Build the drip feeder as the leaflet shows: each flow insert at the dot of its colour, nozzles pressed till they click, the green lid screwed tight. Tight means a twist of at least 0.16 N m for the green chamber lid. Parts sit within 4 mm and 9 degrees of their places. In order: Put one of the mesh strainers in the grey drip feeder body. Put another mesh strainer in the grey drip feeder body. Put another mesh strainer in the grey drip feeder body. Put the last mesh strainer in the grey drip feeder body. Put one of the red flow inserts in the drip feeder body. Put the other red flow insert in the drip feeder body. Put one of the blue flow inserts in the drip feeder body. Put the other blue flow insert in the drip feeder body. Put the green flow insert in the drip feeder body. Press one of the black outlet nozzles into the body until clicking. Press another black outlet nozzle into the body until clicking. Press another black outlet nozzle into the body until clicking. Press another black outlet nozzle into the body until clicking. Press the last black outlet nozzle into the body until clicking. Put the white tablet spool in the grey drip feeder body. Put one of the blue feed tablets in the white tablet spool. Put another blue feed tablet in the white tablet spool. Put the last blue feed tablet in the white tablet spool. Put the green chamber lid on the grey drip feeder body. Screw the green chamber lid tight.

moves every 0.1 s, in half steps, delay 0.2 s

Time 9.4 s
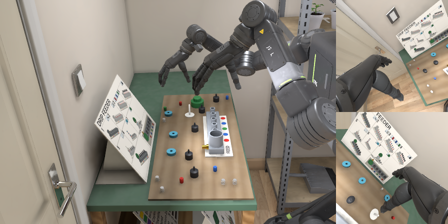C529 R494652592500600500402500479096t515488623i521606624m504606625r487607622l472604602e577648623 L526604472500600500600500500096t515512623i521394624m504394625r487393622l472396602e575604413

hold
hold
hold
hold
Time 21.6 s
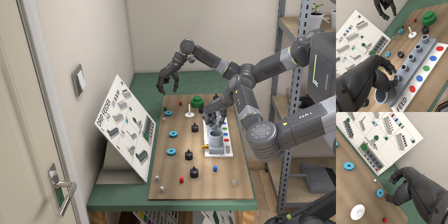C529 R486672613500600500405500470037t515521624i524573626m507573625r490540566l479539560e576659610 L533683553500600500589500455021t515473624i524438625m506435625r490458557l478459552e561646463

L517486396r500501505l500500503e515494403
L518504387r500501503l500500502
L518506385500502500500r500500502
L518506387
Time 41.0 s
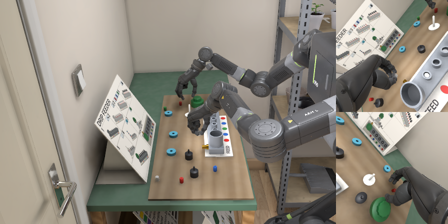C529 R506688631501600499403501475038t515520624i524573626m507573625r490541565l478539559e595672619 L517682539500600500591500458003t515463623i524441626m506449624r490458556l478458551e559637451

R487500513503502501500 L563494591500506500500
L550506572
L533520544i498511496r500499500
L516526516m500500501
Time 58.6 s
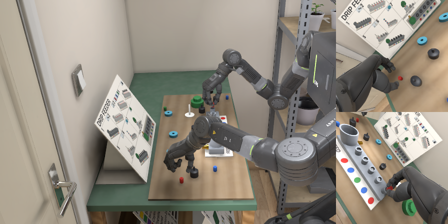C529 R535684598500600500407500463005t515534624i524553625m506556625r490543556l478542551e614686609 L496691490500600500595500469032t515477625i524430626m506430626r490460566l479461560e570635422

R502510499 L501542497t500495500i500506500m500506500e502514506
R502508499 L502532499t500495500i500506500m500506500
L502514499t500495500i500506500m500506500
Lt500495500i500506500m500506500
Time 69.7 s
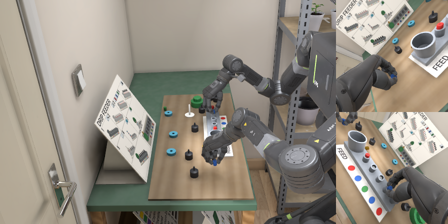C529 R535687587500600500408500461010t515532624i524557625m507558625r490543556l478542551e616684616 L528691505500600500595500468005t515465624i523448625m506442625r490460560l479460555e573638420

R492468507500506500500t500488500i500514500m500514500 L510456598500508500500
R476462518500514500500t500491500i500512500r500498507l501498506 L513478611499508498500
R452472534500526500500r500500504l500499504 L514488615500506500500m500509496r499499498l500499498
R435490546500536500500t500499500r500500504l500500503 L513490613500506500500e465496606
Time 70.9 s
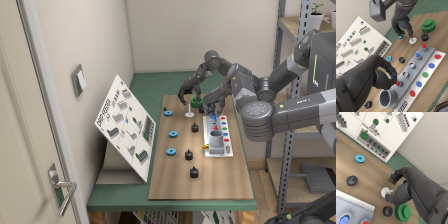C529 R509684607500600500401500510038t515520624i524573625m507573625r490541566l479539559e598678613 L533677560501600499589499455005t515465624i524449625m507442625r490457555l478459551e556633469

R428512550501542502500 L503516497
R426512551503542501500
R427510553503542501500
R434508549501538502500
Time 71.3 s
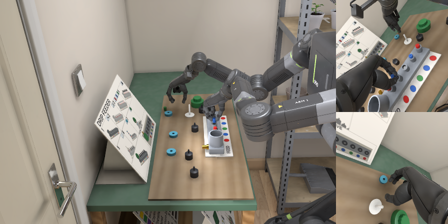C529 R494687617500600499407501537038t515520624i524573625m507573625r490540566l479539560e588672609 L534684564500600500588500453005t515465624i524449625m507442625r490457555l478459551e557636473

R448506536501528502500
R468504523503518501500
R486500509503510501500
hold
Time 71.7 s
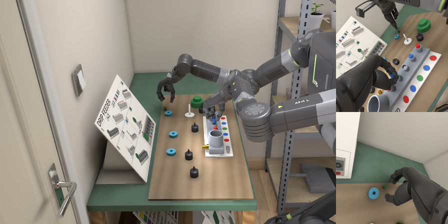C529 R481690626500600499419501558038t515520624i524573625m507573625r490540566l479539560e577663605 L534684564500600500589500453005t515465624i524449625m507442625r490457555l478459551e557636473

Lt500488496i499504498m499510495
hold
hold
hold
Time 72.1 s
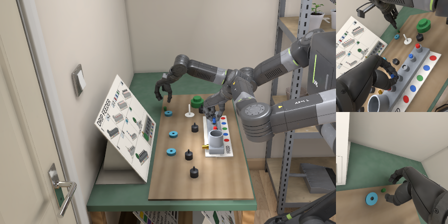C529 R479690627500600500421500562038t515520624i524573625m507573625r490540566l479539560e575661605 L534684564500600500589500453005t515465624i524449625m507442625r490457555l478459551e557636473

L501498497
L501498496
hold
hold
hold
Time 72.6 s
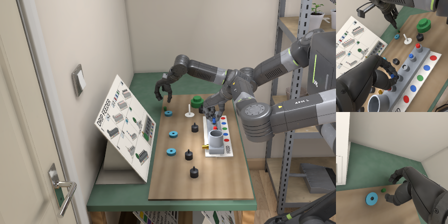C529 R479690627500600500421500561038t515520624i524573625m507573625r490540566l479539560e575661604 L534684564500600500589500454005t515465624i524449625m507443625r490457555l478459551e557636472

R502510499t500503500i500497500m500497500 L503502501
R502524499t500505500i500495500m500495500 L505506503
R502538499t500505500i500495500 L505510503
R502542499t500505500i500495500m500495500 L503512501
R502538499t500504500i500495500m500495500 L502510499
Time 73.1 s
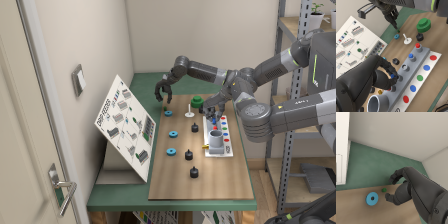C529 R479692628500600500421500561033t515523624i524570625m507571625r490540566l479539560e575662604 L534685564500600500589500453005t515465624i524449625m507443625r490457555l478459551e557636473

R501530497t500504500i500495500m500495500 L504508499
R501514497t500504500i500495500m500495500
Rt500504500i500495500m500495500
Rt500504500i500495500m500495500 Li499503499
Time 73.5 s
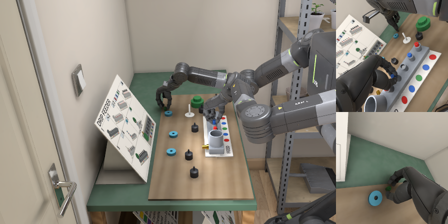C529 R479700628500600500421500561021t515528624i524564625m507565625r490540566l479539560e576664604 L534687565500600500589500454005t515465624i524449625m507443625r490457555l478459551e558637473

Rt500504500i500494500m500495500
Rt499505500i500494500m500495500
Rt499505500i499494500m500495500
R502498499t500503499i499498499m499498499
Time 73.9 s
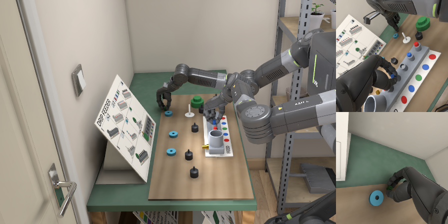C529 R479701628500600500421500561011t516533625i524558626m507559625r490540566l479539560e577664603 L534687565500600500589500453005t515465624i524449625m507443625r490457555l478459551e558638473

Rt501509497i499497498m499497498r500500499l500500499
Rt502515494i499495497m499494496r500500497l500500497
R508490493500498500500t502515495i498493498l501500497 Lt500494498i499502499m499506497
R516474484500494500500i498493498m500492497r500500497 L501498497500498500500t500499500i500499500m500501500
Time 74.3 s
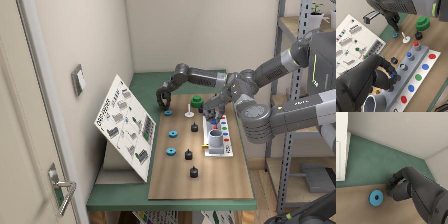C529 R479701628500600500421500561008t515534625i524555626m506557625r490540566l479539560e576664603 L534687565500600500589500453005t515465624i524449625m507443625r490457555l478459551e558638473

R534464468500486500500i498492497r500500497l501501498 Lt500501500m500499500
R553462449500474500500l500500498 Lt500501500i500498500m500498500
R570470436500464500500r500500497l500500498 L502496499t500502500i500498500m500498500
R575474427500458500500r500500497l500500498 L502494499t500502500i500497500m500497500
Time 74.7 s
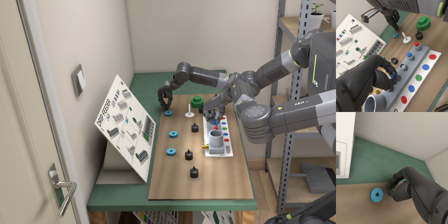C529 R482697625500600500419500558005t515535624i524555626m506557626r490540562l479540556e579666604 L534687565500600500589500454007t515467624i524447625m507442626r490457555l478459551e558638473

R577476427499456498500 L501484497500498500500t500508500i500487500m500492500r500502504l500500502
R577476427499456498500r500501498l500501498 L498468492t500513500i500482500m500487499l500501503
R575476427497458499500 L484460478500498500500t500517500i500479500m500484499r500502507l501502506
R575476426498458501500 L466462452500496500500t500515500i500483500m500485500r500500504
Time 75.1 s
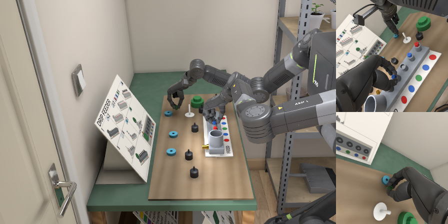C529 R495693613499600501407499536005t516535624i524555625m506557626r490540559l479540554e590676606 L534686565500600500589500455015t515470624i524443625m506437626r490457556l478459551e558637473

R575476426500458500500i498494498r499501499l500501498 L448476429500492500500t500509500r500500503l500500503
R577476425499456498500 L439486415500490500500t500503500r500500502l500500502e497486432
R577476427499456498500 L435496410500490500500m500499500r500500502e500488429
R575476427499458498500t501513496i499493497r500501499 L433498410500490500500r500500502e503490432
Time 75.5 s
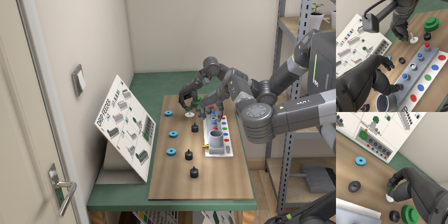C529 R509688599499600500400499509005t516535624i524555625m506557626r490541557l478541552e600681609 L528680557500600500590500457053t515488624i524420625m507419625r490459563l479460557e557634467

R575476427499458498500 L433500410500490500500l500500501e506496435
R575478427499458498500 L433500410501490502500r500501501e508496441
R566486437499464498500 L440512417501492502500r500501501
R550498452497474499500 L448532431500492500500
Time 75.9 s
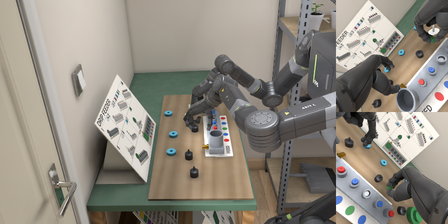C529 R524684585499600501402500481005t516535624i524555625m506556626r490542556l478542551e606683610 L515680540501600500593499463055t515488624i524419625m507418625r490459565l478461559e557632454

R529506472498484501500 L466548454500494500500
L484548476
R505500496500498500500 L498534492501498502500
L502514499500498500500
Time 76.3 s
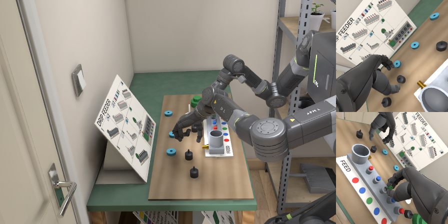C529 R534683576500600500407500463005t516535624i524555625m506556626r490542556l478542551e610685610 L505685527501600500595500468055t515488624i524419625m507418625r490460566l478460559e559634446

hold
hold
hold
L502498499
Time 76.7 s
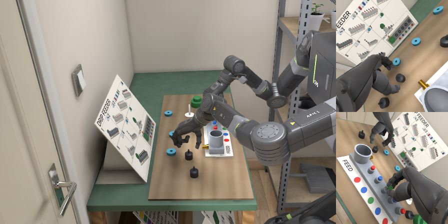C529 R534684576500600500407500462005t516535624i524555625m506556626r490542556l478542551e610685610 L504690526501600500595500469055t515488624i524419625m507418625r490460566l478460559e560637446

hold
R501500497 L502506499t500495500i500505500m500505500
R502504499 L502518499
R502508499 L502532499t500495500i500505500m500505500
R500512500 L502542499t500496500i500505500m500505500
R500510500 L502544499t500496500m500505500e504518505
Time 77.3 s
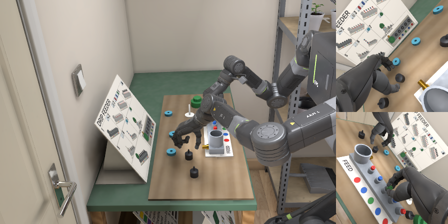C529 R534684576500600500407500462005t516535624i524555625m506556626r490542556l478542551e611685610 L504691526501600500595500469048t515485624i524422625m506422625r490460566l478460559e560638446

R501508497 L504538499t500496500i500504500m500505500e504514505
R502504499 L501524497t500496500i500504500m500505500
L501510497t500496500m500505500
R502500499 Lt500496500i500504500m500505500
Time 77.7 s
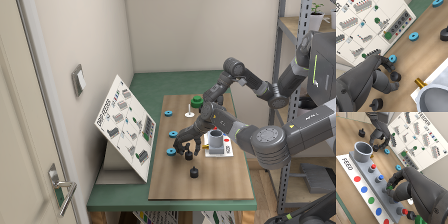C529 R534687576500600500407500462005t516535624i524555625m506556626r490542556l478542551e612686610 L504699526501600500595499469038t515480624i524427625m506428625r490460566l478460559e561641447

Lt500496500i500504500m500505500
Rt500514495i498494498m499492495r500501499 Lt500496500m500505500
Lt499500500i500504501m500501500
L502498499
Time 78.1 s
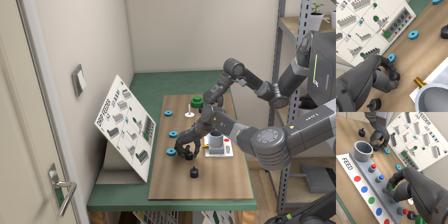C529 R534687576500600500407500462005t516535624i524555625m506556626r490542556l478542551e613685610 L504701526501600500595500469028t515476624i524432625m506433625r490460566l478460559e561642447

Rt500510497i499495498m500494497 L502496499i500505500
R502498499500498500500t500503499i500498499m500498499 L502480499t501493499i499501499m500503499
Rt500499500i500501500m500501500 L503458501t502486497i499503498m500506498r500500498l501500498
R502496499500498500500t500499500m500501500 L508432504501504502500t502481495i499506498m499509497r500500497
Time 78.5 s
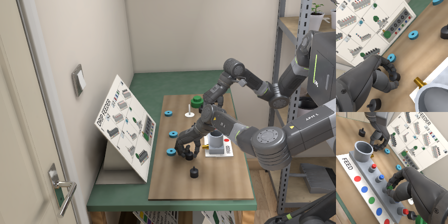C529 R534687576500600500407500462005t515535624i524555625m506556625r490543556l478542550e613685610 L504701526500600500595500469028t515477625i524435626m506434626r490460566l478460559e561642447

Rt500499500i500502500m500502500 L519416513500508500500t501484496m499508497l501499497
R502494499t500498500i500503500m500502500 L539414529500510500500t501488497i499506498m500507497r500500497e487458504
R502490499t500494500i500508500m500507500r500499502l500499501 L558426549500510500500r500500497l500500498e485464519
R501476504t500489500i500513500m500512500r500497503l500499503 L571444563500510500500r500500497l500500498e486474530
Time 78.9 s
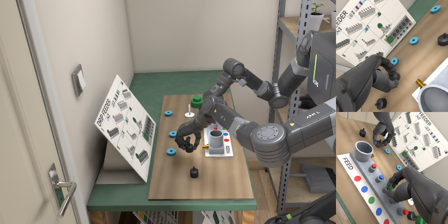C529 R534687576500600500408500461009t515533624i524556625m506558625r490543556l478542550e612685610 L506690527500600500594500467024t515474624i524435625m506435625r490460563l479460557e560637446

R498464513500504500500t500485500i500516500m500516500r500498506l501498506 L579456569500510500500i499506499r500500497l500500498
R491464543500516500500t500483500i500518500m500517500r500499504l500500504 L582462570500510500500
R485478576500528500500t500489500l500500502 L579468569500510500500m499506498r500499497l500499498
R479494599500536500500r500501504l500500502 L571490563500510500500t501487497m499507498l500499498
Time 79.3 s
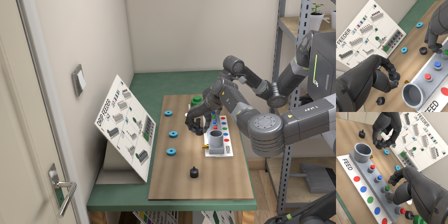C529 R534683577500600500408500462032t515523624i524569625m506570625r490540559l478540554e610684611 L518679539500600500592500461025t515474624i524435625m507435625r490460560l479460554e557632451

R478504608500538500500 L561516552499510498500t500488497l500499498
R477508610502538499500 L539534529r499499499
R476510609503538501500r500500502l500500502 L518534509500504500500
R478516602503538501500r500499501 L504522499
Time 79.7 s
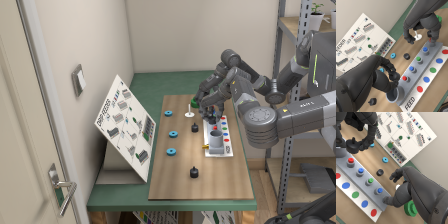C529 R530682594500600499402500482055t515512624i524582625m506581625r490541564l478540557e611682616 L531676551500600500589500455025t515474624i524435625m506435625r491459557l478459552e556633460

R481524590501534502500 Lr500498499
R488530561500526500500l501499501
R495532531502516499500 L502498499
R500520506
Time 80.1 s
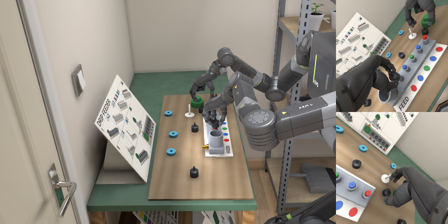C529 R525685614500600500400500507055t515511624i524582625m506582625r490541566l478540559e613681620 L533681553500600500588500453025t515474624i524435625m506435625r490458556l478458551e557635461

R502508499
hold
hold
hold
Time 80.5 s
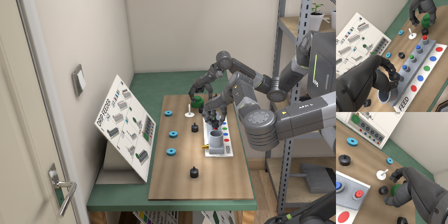C529 R524690618500600500401500514055t515511624i524582625m506582625r490540566l479539559e615681619 L533681553500600500588500453025t515474624i524435625m506435625r490457556l478458551e557636461

hold
hold
R501496496
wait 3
R502510499t500503500i499497500m500497500 L501506497e498496501
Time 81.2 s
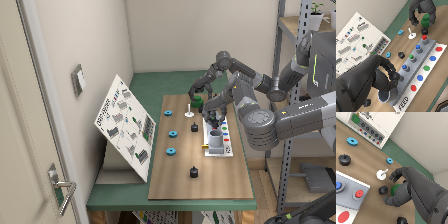C529 R524690618500600500401500514055t515511624i524582625m506582625r490540566l479539559e615681619 L533681553500600500588500453025t515474624i524435625m506435625r490457556l478458551e557636461

R502524499t500505500i499495500m500495500 L499512498
R502540499t500505500i500495500 L499518498
R501542497t500505500i500495500m500495500 L501516497
R503542497t500504500i500495500m500495500 L503514497
R503530497t500504500i500495500m500495500 L501508497
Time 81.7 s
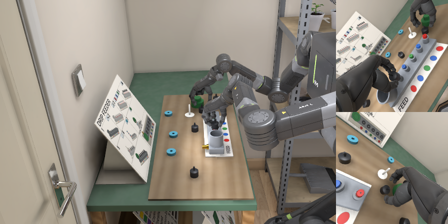C529 R524694618500600500401500514047t515515624i524577625m506577625r490540566l479539559e616683618 L533684553500600500588500453025t515474624i524435625m506435625r490457556l478458551e557636461

R501516497t500504500i500495500m500495500
Rt500504500i500495500m500495500
Rt499504500i500495500m500495500 Lt500486497i499507498
Rt499504500i500495500m500495500 Lt500485497i499508498m500508497
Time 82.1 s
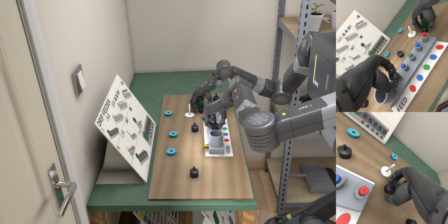C529 R524701618500600500401500514036t516520624i524571625m506571625r490540566l479539559e619684617 L533686553500600500588500453025t515474624i524435625m506435625r490457556l478458551e557637461

Rt500505500i500495500m500495500 Lt501483496m500509497
Rt500505500i500495500m500495500
Rt500500499i500497500m500501500 Li499508497
Rt501507498i500498499m500497498
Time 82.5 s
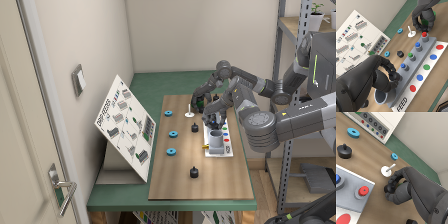C529 R524701618500600500401500514027t515524625i524565625m506566625r490540566l479539559e619684617 L533686553500600500588500453024t515474624i524435625m506435625r490457556l478458551e557637461

Rt501515496i499495498m500494497r500500497l500500498
Rt502519495i499493497m500492497l501500497 Lt502473491i498513496m499513494r500500501
Rr500500497 L501502497t504463484i497518494m499518491
Rt501517496i499492498m500492497r500500497l501501497 L501512497t504462484m499519491
